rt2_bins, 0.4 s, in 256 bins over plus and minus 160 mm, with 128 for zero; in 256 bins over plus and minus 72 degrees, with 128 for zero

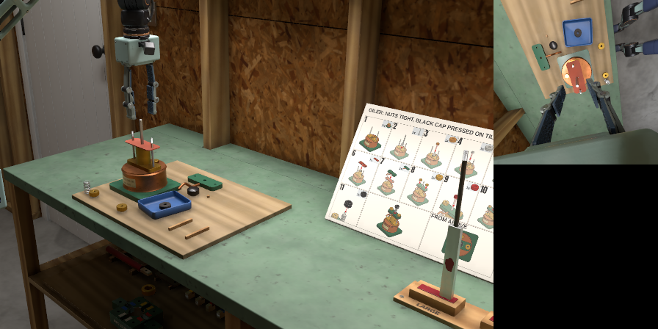R 558 99 238, 0 1 -100, -100 0 0, 52. Base. Camera -305 -1130 650, 66 66 -36, 70 -71 0

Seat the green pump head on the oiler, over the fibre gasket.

0 174 90 127 128 128 128 159 128 128 128
